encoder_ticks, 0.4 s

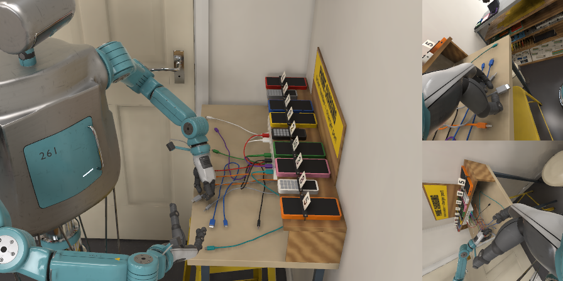R joints 55 7 -64 57 -60 63 -124, 432 124 201, -59 78 21, 35 48 -80, 96, tips 15 -12 123, 21 106 124, 4 106 125. L joints -45 40 20 117 62 -41 -23, 244 383 11, -3 -8 -100, -95 31 0, 8, tips 18 -31 107, 18 -64 108, 6 -43 74. Torso joints 416. Base. Camera 1093 -535 1072, -55 62 -56, 75 67 0
2670,2133,1319,2694,1370,2760,637,96,15,-12,123,21,106,124,4,106,125,1535,2506,2277,3382,2757,1578,1785,8,18,-31,107,18,-64,108,6,-43,74,416,0,0,2048

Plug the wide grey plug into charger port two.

2670,2133,1319,2694,1370,2760,637,96,15,-12,123,21,106,124,4,106,125,1540,2503,2268,3371,2755,1588,1773,8,18,-31,107,18,-62,108,6,-43,75,416,0,0,2048
